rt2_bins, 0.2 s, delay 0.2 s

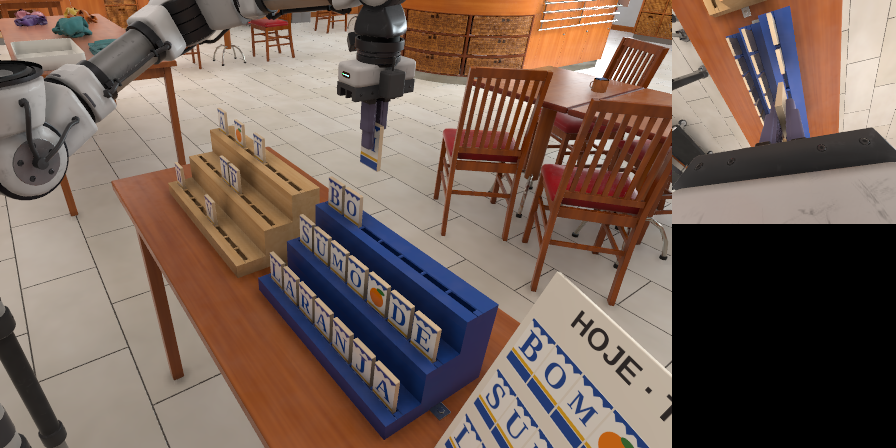R 713 -178 326, 0 0 -100, 100 0 0, 7. Base. Camera 269 -709 592, 49 69 -52, 82 -57 2

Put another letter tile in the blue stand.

0 128 127 102 128 128 128 254 128 128 128
